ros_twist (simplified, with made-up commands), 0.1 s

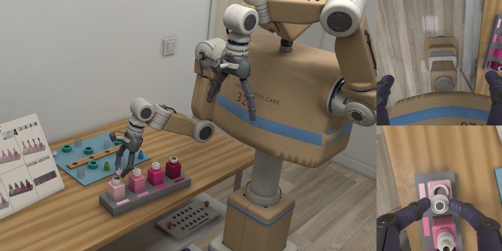R 351 -371 142, 31 -8 -95, -26 -97 -1, 23, tips 0 -20 146, 0 20 146. L 283 19 509, 0 0 -100, 0 -100 0, 126, tips 0 75 146, 0 -74 147. Base. Camera 1166 674 973, -66 -61 -44, -70 71 7

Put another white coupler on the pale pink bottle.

right_twist: {linear: {x: 0.017, y: -0.005, z: -0.009}, angular: {x: 0.00, y: 0.00, z: 0.00}}
right_gripper: {position: 0.008}
right_thumb: {thumb_x: 0.000, thumb_y: 0.000, thumb_z: 0.000}
right_index: {index_x: 0.000, index_y: 0.000, index_z: 0.000}
left_twist: {linear: {x: 0.000, y: 0.000, z: 0.000}, angular: {x: 0.00, y: 0.00, z: 0.00}}
left_gripper: {position: 0.126}
left_thumb: {thumb_x: 0.000, thumb_y: 0.000, thumb_z: 0.000}
left_index: {index_x: 0.000, index_y: 0.000, index_z: 0.000}
cmd_vel: {linear: {x: 0.000, y: 0.000}, angular: {z: 0.00}}
